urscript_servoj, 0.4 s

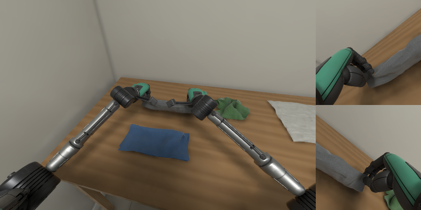R joints 44 24 -49 102 -3 -70 53, 609 -64 941, 41 0 -91, 91 0 41, 0, tips 16 42 123, 22 55 125, 5 53 125, -13 49 122, -28 51 109. L joints 34 29 -30 103 13 -57 29, 621 148 940, 40 -5 -92, -91 14 -40, 0, tips 11 -46 121, 21 -51 125, 2 -55 126, -13 -47 122, -27 -49 109. Torso joints 273. Base. Head 9 35. Camera 128 13 1336, 75 12 -65, 15 -99 -1
servoj([0.7675, 0.4147, -0.8467, 1.7787, -0.0468, -1.2141, 0.9323]) # right
rq_move(255) # right
set_thumb([0.016, 0.042, 0.123]) # right
set_index([0.022, 0.055, 0.125]) # right
set_middle([0.005, 0.053, 0.125]) # right
set_ring([-0.013, 0.049, 0.122]) # right
set_little([-0.028, 0.051, 0.109]) # right
servoj([0.5873, 0.5104, -0.5163, 1.8059, 0.2274, -0.9999, 0.5133]) # left
rq_move(255) # left
set_thumb([0.011, -0.046, 0.121]) # left
set_index([0.021, -0.051, 0.125]) # left
set_middle([0.002, -0.055, 0.126]) # left
set_ring([-0.013, -0.047, 0.122]) # left
set_little([-0.027, -0.049, 0.109]) # left
set_torso([0.273])
set_base([0.000, 0.000, 0.0000])
set_head([0.1500, 0.6182])

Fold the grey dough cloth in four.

servoj([0.7052, 0.4363, -0.8617, 1.8359, -0.0971, -1.2206, 0.9672]) # right
rq_move(254) # right
set_thumb([0.017, 0.060, 0.116]) # right
set_index([0.021, 0.042, 0.120]) # right
set_middle([0.005, 0.049, 0.122]) # right
set_ring([-0.013, 0.048, 0.122]) # right
servoj([0.5044, 0.5378, -0.5067, 1.8709, 0.1921, -0.9827, 0.5429]) # left
set_thumb([0.019, -0.072, 0.107]) # left
set_index([0.019, -0.034, 0.117]) # left
set_middle([0.005, -0.043, 0.120]) # left
set_base([0.000, 0.000, 0.0001])
set_head([0.1496, 0.6194])
